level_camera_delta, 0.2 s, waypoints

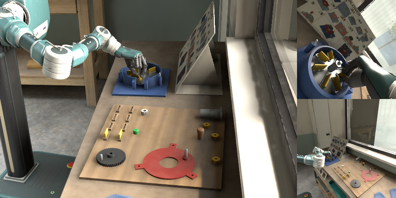R -61 851 1793, 28 93 -22, 95 -30 -4, 0, tips 15 40 125, 24 54 126, 6 55 125, -10 42 56, -22 41 51. Base. Camera 906, -1 47 88, 100 3 0

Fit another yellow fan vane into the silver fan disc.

R503500503502502510500t501509497i498495498m500496498r500500500l501499500
